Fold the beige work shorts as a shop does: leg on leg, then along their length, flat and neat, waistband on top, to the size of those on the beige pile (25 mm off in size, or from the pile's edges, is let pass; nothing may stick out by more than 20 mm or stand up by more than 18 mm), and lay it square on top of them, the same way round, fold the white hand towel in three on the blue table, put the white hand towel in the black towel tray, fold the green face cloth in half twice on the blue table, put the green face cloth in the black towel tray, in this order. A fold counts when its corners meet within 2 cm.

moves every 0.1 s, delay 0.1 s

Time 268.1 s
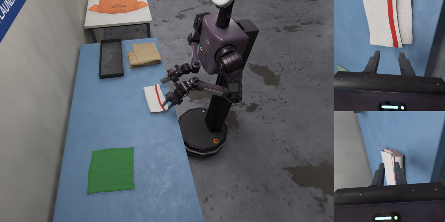C553 R486764522413545483545589508020e554724606 L495761457446584497584554507042e609733458

L507502501499502507500e530484525
L514504500499503513491e547469557
L517506500499503515500e545464551
L516508500500504515495e535470524
L513509499500504513500e527477504
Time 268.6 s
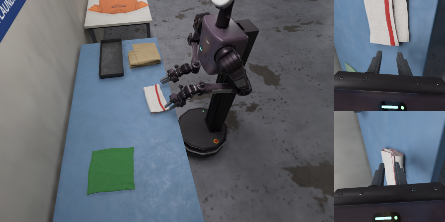C553 R486764522413545483545589508020e554724606 L500763456433575497575567503033e625723470

L511510499500503512500
L509509499500503510500
L508507500500502508500
hold
L502501500500501501497
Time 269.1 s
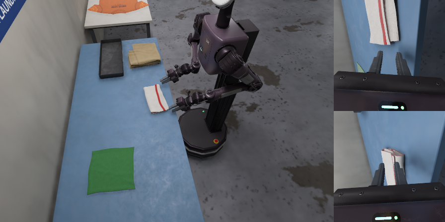C553 R486764522413545483545589508020e554724606 L505768456419559502559581499029e636714469

hold
hold
hold
hold
hold
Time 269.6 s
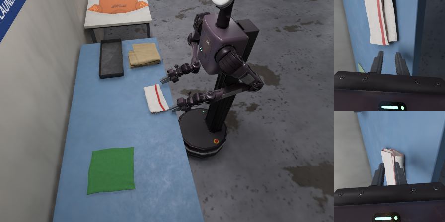C553 R486764522413545483545589508020e554724606 L505769456419559502559581499026e636714468

hold
Le501500497
Le503501488
Le503502481
Le503502479
L499501500500498501500e501502485
